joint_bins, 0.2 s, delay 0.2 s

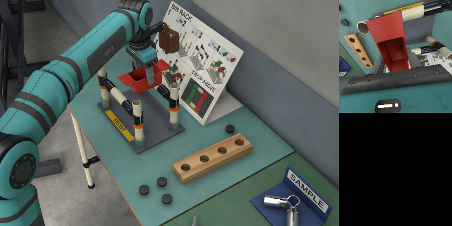R joints 3 -1 93 -3 83 31, 668 -47 1033, 7 -6 -100, 56 83 -1, 56. Camera -215 -468 1798, 68 26 -69, 35 -94 0

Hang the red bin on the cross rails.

128 128 131 128 125 128 122
